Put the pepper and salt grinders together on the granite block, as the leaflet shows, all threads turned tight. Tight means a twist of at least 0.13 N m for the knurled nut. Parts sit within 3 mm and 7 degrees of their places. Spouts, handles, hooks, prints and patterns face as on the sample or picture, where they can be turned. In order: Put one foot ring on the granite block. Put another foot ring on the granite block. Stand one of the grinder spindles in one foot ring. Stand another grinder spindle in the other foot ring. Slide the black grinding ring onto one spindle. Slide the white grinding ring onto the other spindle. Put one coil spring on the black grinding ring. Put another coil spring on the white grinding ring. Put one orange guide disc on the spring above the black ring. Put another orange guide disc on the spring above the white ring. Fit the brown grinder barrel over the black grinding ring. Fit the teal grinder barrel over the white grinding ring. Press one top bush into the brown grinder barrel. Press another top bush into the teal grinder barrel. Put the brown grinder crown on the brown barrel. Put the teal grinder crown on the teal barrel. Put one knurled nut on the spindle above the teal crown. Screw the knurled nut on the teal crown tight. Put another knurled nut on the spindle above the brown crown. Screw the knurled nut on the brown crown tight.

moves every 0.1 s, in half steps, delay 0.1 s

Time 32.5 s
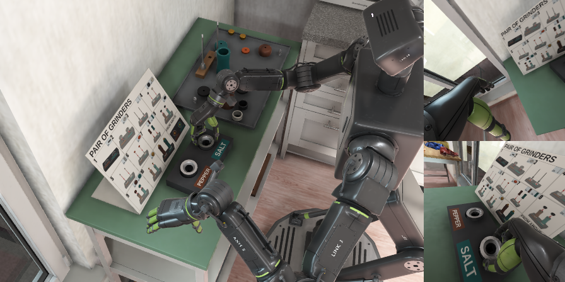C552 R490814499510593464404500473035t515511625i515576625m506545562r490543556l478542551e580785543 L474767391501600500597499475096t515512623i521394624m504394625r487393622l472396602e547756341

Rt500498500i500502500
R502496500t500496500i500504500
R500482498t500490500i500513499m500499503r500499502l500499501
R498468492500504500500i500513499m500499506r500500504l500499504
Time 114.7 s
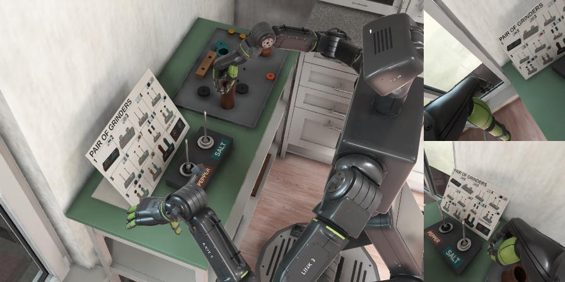C552 R505775523487593465402494520002t515534624i516558626m507545565r490541558l478541552e603760558 L462767392501600500593499463096t515512623i521394624m504394625r487393622l472396602e527756333

R502498502500500500500
hold
R499496496500498500500
R486490478500484500500
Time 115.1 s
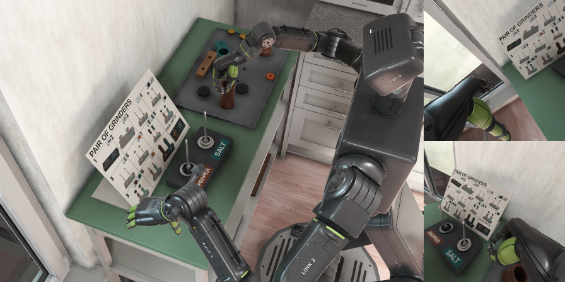C552 R505775523487593465402494519002t515534624i516558626m507545565r490541558l478541552e603760558 L462767392501600500593499463096t515512623i521394624m504394625r487393622l472396602e527756333

R474482456500470500500
R466478445500466500500
R464476443500470500500
R466476443500476500500
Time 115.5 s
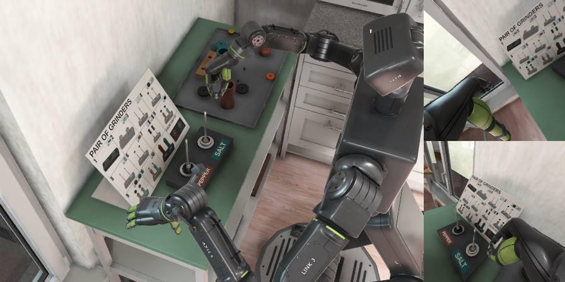C552 R499771513495593463400494499002t515534624i516558626m507545565r490541558l478541552e593760555 L462767392501600500593499463096t515512623i521394624m504394625r487393622l472396602e527756333

R470478444500482500500
R475486452500488500500
R479492463
R486502476500498500500
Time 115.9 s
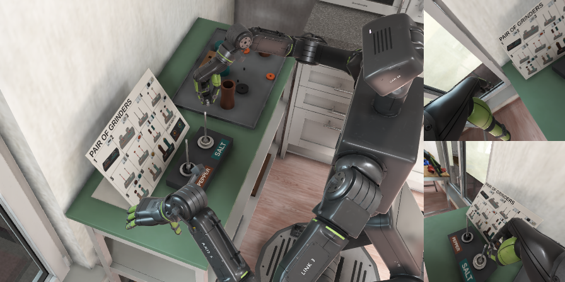C552 R492768502500593463401495486002t515534624i516558626m507545565r490541558l478541552e580759550 L462767392501600500593499463096t515512623i521394624m504394625r487393622l472396602e527756333

R494508489
R499508496
R502504500498500502500
hold
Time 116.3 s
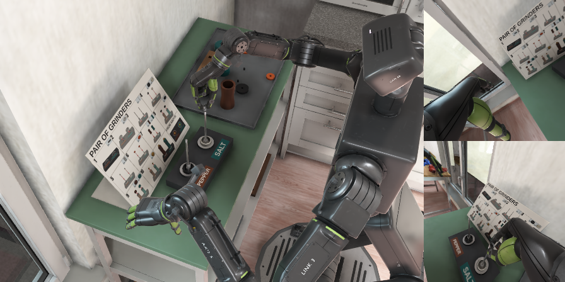C552 R490769499501593463401495486002t515534624i516558626m507545565r490541558l478541552e577760547 L462767392501600500593499463096t515512623i521394624m504394625r487393622l472396602e527756333

hold
R502498500
hold
hold
hold
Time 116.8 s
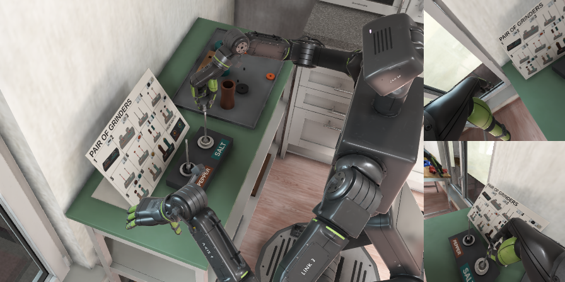C552 R490769499500593462401494486002t515534624i516558626m507545565r490541558l478541552e577760547 L462767392501600500593499463096t515512623i521394624m504394625r487393622l472396602e527756333

hold
R504498501
R507498503
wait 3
R504508501499500504500
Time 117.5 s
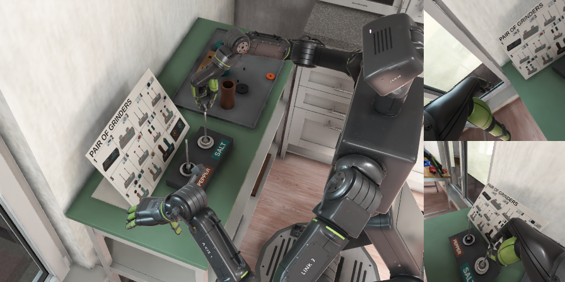C552 R490769499500593462401494486002t515534624i516558626m507545565r490541558l478541552e578760548 L462767392501600500593499463096t515512623i521394624m504394625r487393622l472396602e527756333

R506520501497500507500
R507532503
R505544503
R502560502
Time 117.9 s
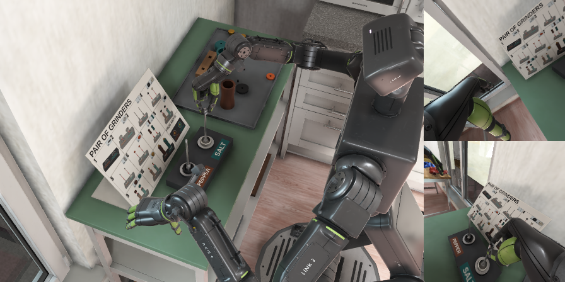C552 R491775499497592461401491486002t515534624i516558626m507545565r490541558l478541552e581763548 L462767392501600500593499463096t515512623i521394624m504394625r487393622l472396602e527756333

R502574500
R502580500
R502580502
R504578501e517522491
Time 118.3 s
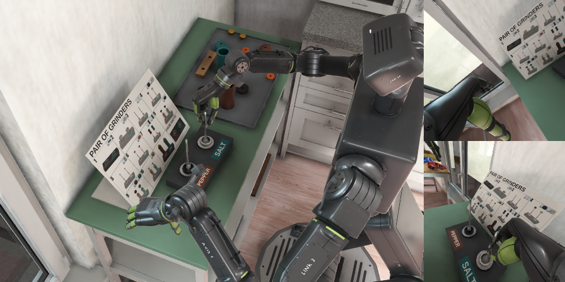C552 R491792499498592461401492486002t515534624i516558626m507545565r490541558l478541552e585769545 L462767392501600500593499463096t515512623i521394624m504394625r487393622l472396602e527756333

R504574501
R502556502
R502538500
R502518502
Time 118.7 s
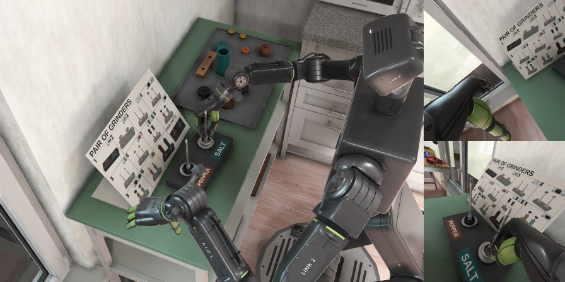C552 R491806499498592461401491486002t515534624i516558626m507545565r490541558l478541552e588774543 L462767392501600500593499463096t515512623i521394624m504394625r487393622l472396602e527756333

hold
R502498502
hold
Rt501505499i501494498r500501499
Rt500502499i500498499r500501500
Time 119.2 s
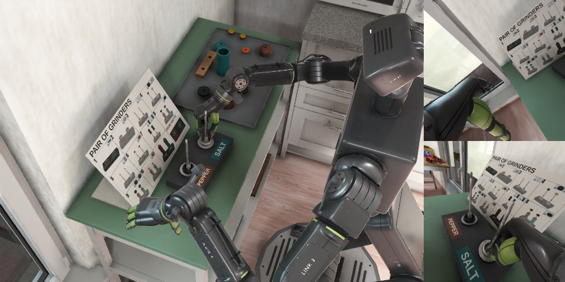C552 R491808500498592461401491486002t515534624i516558626m507545565r490542558l478541552e589775543 L462767392501600500593499463096t515512623i521394624m504394625r487393622l472396602e527756333

R502496500t500499500i500501500r500499500
Rt500497500i500503500r500499500
R502494500t500495500i500505500
R502478502t500484500i499517500m500500502r500500502l500499503
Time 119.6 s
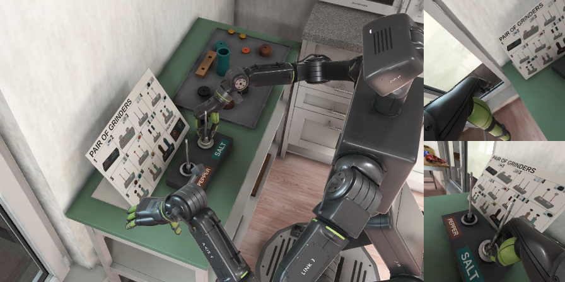C552 R491808499498592461401491486006t515531625i516560626m507545565r491541558l478541552e589775543 L462767392501600500593499463096t515512623i521394624m504394625r487393622l472396602e527756333

R503460504t500484500i499518500m500499507l500499504
R507446517500506500500t500489500r500499506l500499503
R512442534500512500500m500499505l500500502
R518454544500522500500m500500503r499500504l500500502
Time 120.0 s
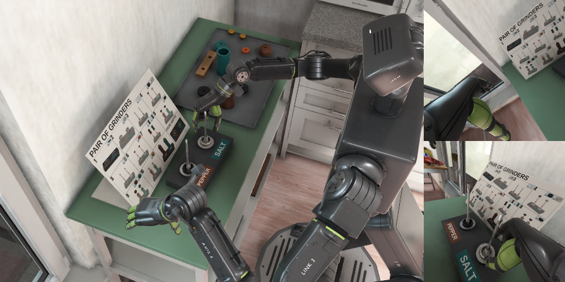C552 R491799502496592462401491489030t515516625i515578626m507544571r491540562l478540556e589772545 L462767392501600500593499463096t515512623i521394624m504394625r487393622l472396602e527756333

R521470547498532498500r499500502
R522482543498536498500r500500502l500500502
R521486537498538498500
R520488531500538500500l501500501
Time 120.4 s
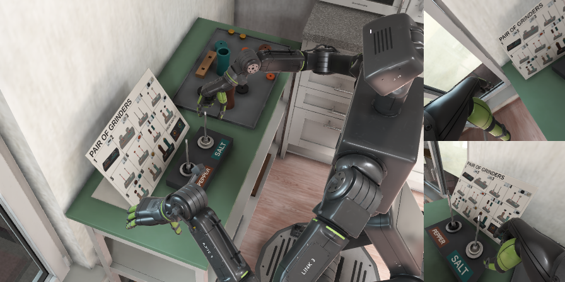C552 R495793512488592462401492513031t515515625i515579626m507544574r490540566l478540558e595770549 L462767392501600500593499463096t515512623i521394624m504394625r487393622l472396602e527756333

R519492529500536500500
R519492527498536498500
R521492529498536498500l500499501
R525492528500536498500
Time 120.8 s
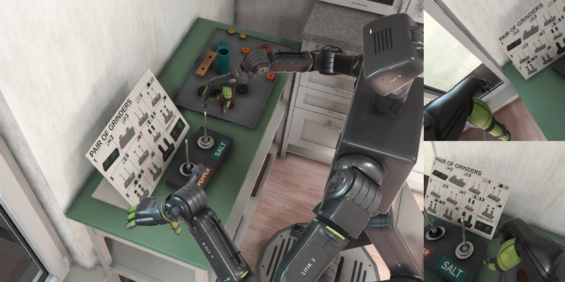C552 R499791518478591466409493540031t515515625i515579626m507544574r490540566l479540559e601772550 L462767392501600500593499463096t515512623i521394624m504394625r487393622l472396602e527756333

R527494528500536498500
R528494530500536498500
R530496531500536498500
R530494533500536500500
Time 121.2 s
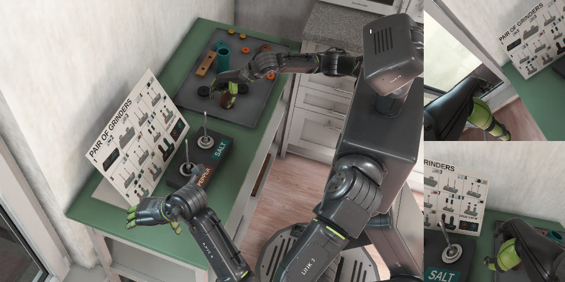C552 R504790525470591473423494564031t515515625i515579626m507544574r490540566l479539560e605773549 L462767392501600500593499463096t515512623i521394624m504394625r487393622l472396602e527756333

R533494535500536498500
R535492538498536498500
R536492540498536498500
R540492544500536498500
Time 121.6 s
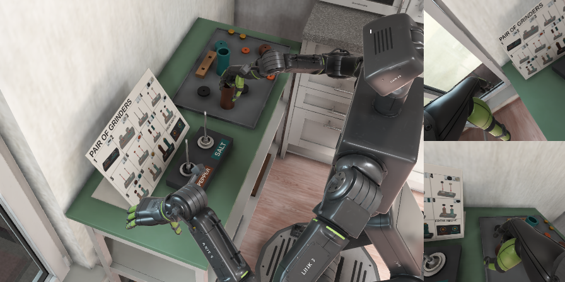C552 R511789533464591481444496583031t515515625i515579626m507544574r490540566l479539560e609775549 L462767392501600500593499463096t515512623i521394624m504394625r487393622l472396602e527756333

R543494547500536498500
R546492551500536498500e522490510
R551490556500536498500
R556490565500536498500
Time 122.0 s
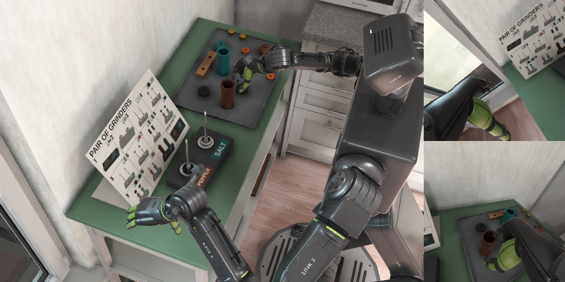C552 R520787545461592490469497595031t515515625i515579626m507544574r490540566l479539560e613774550 L462767392501600500593499463096t515512623i521394624m504394625r487393622l472396602e527756333

R562494572500536498500
R564498576500534498500
R569504579500532498500
R569512579500528498500e567468512
